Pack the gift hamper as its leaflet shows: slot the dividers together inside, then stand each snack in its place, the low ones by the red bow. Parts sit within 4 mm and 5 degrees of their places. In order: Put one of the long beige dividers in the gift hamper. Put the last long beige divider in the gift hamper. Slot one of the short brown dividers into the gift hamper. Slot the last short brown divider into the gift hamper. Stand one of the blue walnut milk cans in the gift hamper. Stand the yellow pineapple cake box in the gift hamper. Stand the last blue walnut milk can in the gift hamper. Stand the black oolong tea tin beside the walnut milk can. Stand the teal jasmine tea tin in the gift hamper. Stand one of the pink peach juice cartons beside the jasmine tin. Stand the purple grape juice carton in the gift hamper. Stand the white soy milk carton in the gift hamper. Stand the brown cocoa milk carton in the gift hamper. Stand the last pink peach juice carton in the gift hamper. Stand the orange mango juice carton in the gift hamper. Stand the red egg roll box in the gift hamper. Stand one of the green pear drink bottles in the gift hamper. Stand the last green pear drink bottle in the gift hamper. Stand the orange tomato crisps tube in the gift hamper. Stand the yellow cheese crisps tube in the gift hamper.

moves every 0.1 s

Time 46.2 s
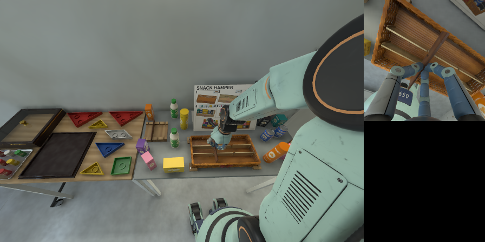C551 R548650328497600503600503504000t500489646i506504646m494504646e552516277

R500505498501500500500
R500502498
R500502499498500500500
R500504501495500500500
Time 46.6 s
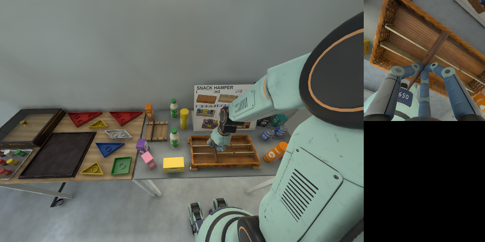C551 R548651328497600501600503504000t500489646i506504646m494504646e552517278

R500507503495500500500
R500510503
R500511501
R500511500
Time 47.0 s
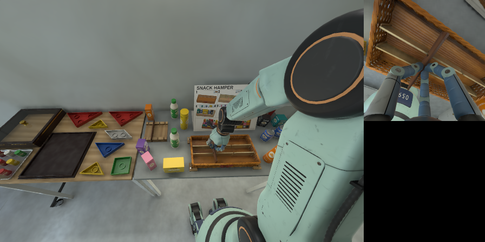C551 R548655328497600498600503504000t500489646i506504646m494504646e551519283

R500513500
R500513500
R500512500
R500509500
